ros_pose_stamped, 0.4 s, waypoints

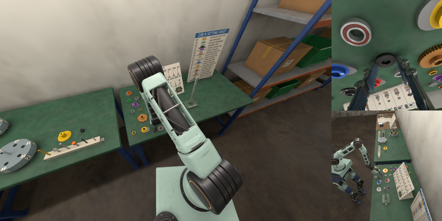R 530 177 26, 57 5 -82, -9 100 0, 46. Base. Camera -4 131 803, 62 -4 -78, -6 -100 0
pose: {position: {x: 0.5302, y: 0.1769, z: 0.0256}, orientation: {x: -0.043, y: 0.954, z: 0.013, w: 0.298}}
gripper: {position: 0.0457}
base: {forward: 0.0000, left: 0.0000, turn_left: 0.000}

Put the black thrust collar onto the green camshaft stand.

pose: {position: {x: 0.5671, y: 0.1061, z: 0.1446}, orientation: {x: -0.043, y: 0.953, z: 0.013, w: 0.298}}
gripper: {position: 0.0364}
